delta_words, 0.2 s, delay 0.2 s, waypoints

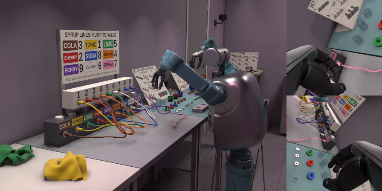R 392 232 2475, -15 98 -12, -87 -19 -45, 25, tips 15 27 124, 24 67 126, 7 67 125. L 94 327 2093, -11 99 -13, 56 -5 -82, 25, tips 15 -27 124, 24 -67 125, 6 -67 125. Base. Camera 520, 0 18 98, 100 0 0

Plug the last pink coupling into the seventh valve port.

R left 1 tipaway 0 close 1t500500500i500500500 L right 0 close 1t500500500i500500500m501499500 B491511500
